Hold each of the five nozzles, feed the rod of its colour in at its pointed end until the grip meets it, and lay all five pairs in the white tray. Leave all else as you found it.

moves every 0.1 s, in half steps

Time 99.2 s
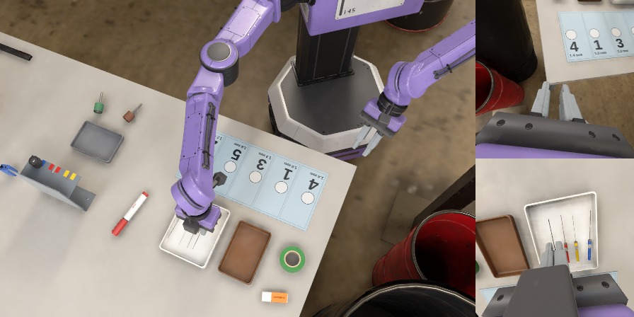C568 R456784312494599488409500541006e471736401 L558779360460580455425500567022e649711427

R502534500
R500542500
R500538500
R500526500
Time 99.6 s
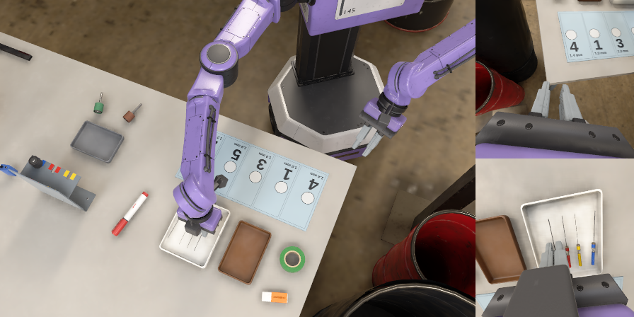C568 R456789311494599488409500541006e470738401 L558779360460580455425500567022e649711427

R500514500498500500510
R500506500498500500505
hold
hold
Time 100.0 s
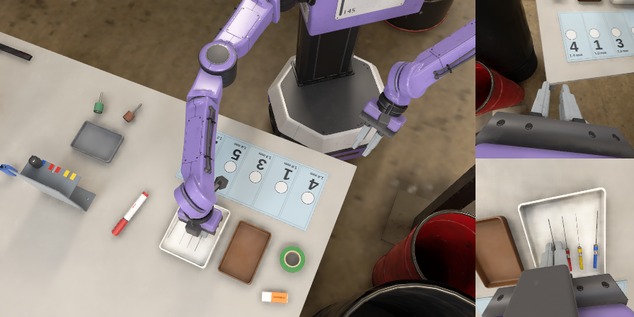C568 R456791311494599487409500541006e469738402 L558779360460580455425500567022e649711426

hold
hold
R500494502
R500466510502502500500
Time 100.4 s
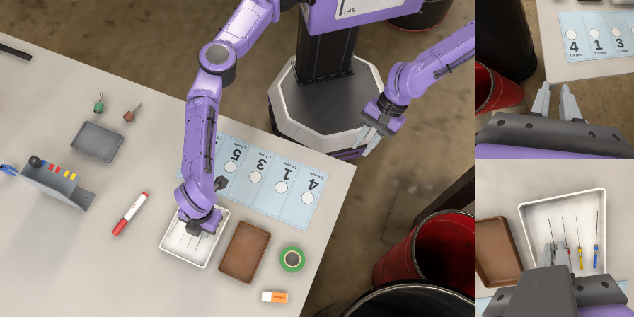C568 R456791311494599487409500541011e469738402 L558779360460580455425500567022e649711426

R498438523504502499500e481482516
R497432558506502497500
R496448596507500497500
R492472628507500497500
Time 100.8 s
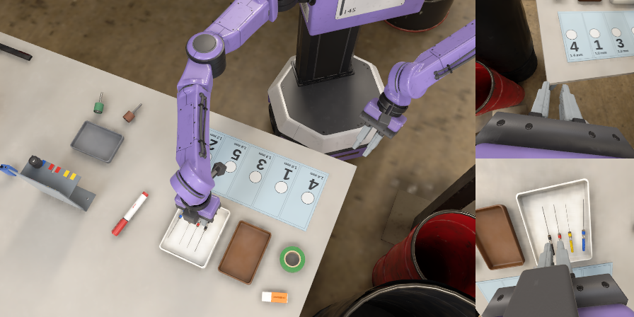C568 R456782320495599489409500542011e462736407 L558779360460580455425500567022e649711426

R491492646507502497517
R492502652509502496500
R495506654509502496500
R495506654511502494500
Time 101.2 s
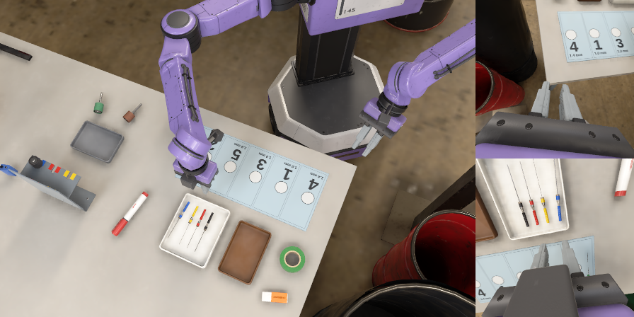C568 R454782342496600492409500542028e446737426 L558779360460580455425500567022e649711426

R495508654511502494500
R493508654511502494500
R494508652511500496500
R496506637509500496500
